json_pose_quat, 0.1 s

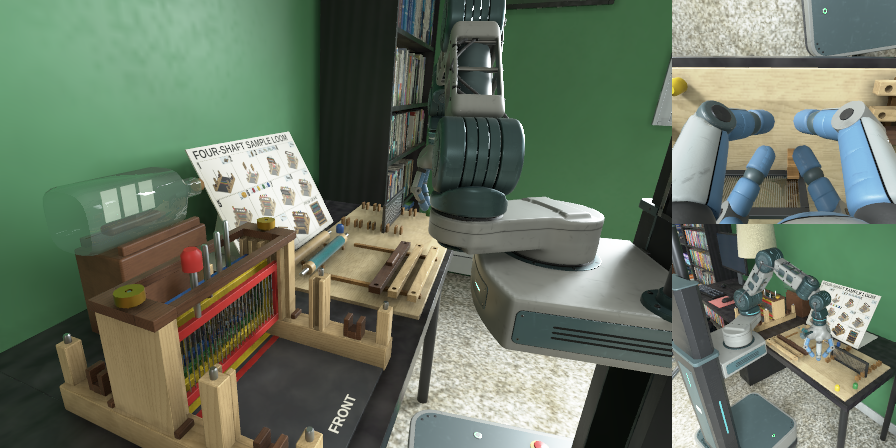R 252 -347 103, -1 0 -100, 81 59 -1, 33, tips 0 -26 158, 26 0 158, 0 26 158, -26 0 157. Base. Camera 268 679 388, 23 -92 -33, -97 -25 2
{"arm": {"position": [0.252, -0.347, 0.103], "rotation": [0.004, -0.451, -0.892, 0.002], "gripper": 0.033, "thumb": [0.000, -0.026, 0.158], "index": [0.026, 0.000, 0.158], "middle": [0.000, 0.026, 0.158], "ring": [-0.026, 0.000, 0.157]}, "base": [0.000, 0.000, 0.000]}

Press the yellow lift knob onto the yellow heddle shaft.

{"arm": {"position": [0.232, -0.399, 0.091], "rotation": [0.001, -0.452, -0.892, 0.006]}}
